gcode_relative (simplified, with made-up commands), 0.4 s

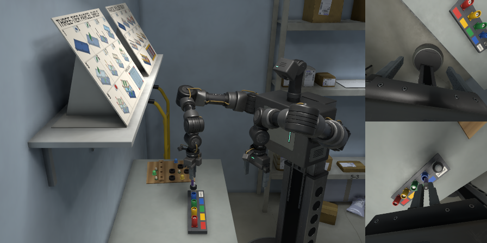R 499 -200 168, 0 0 -100, -86 -50 0, 13. L 369 118 286, 0 0 -100, 0 -100 0, 110. Base. Camera 1267 1041 1060, -46 -80 -37, -87 50 -1

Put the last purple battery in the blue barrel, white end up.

T1 G91 G1 X0.0 Y10.0 Z-5.8 A0.0 B0.0 C0.0 S10.1
